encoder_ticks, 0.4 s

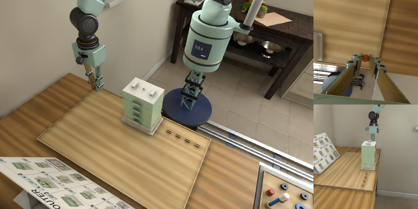R joints 25 54 95 0 31 -25, 791 -352 102, 1 -1 -100, 1 -100 1, 25. Torso joints 259. Base. Camera 1316 220 784, -63 -26 -73, -47 88 9
2330,2658,3126,2047,2402,1764,25,259,0,0,2048

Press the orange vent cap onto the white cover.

2297,2574,3145,2047,2474,1796,0,259,0,0,2048
